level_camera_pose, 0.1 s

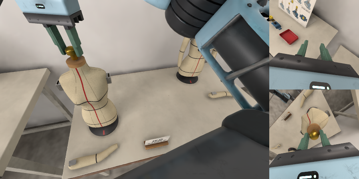R -180 155 289, 0 100 2, -98 0 20, 37. L -546 241 166, -59 56 58, 71 2 70, 42. Base. Head -22 48. Camera 602, 0 74 67, 100 0 0
R455539322500600502402500520037 L364560291441556558571502570042 B500500500 E500500

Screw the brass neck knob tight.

R455539322499600501404500473037 L363560291 E501500
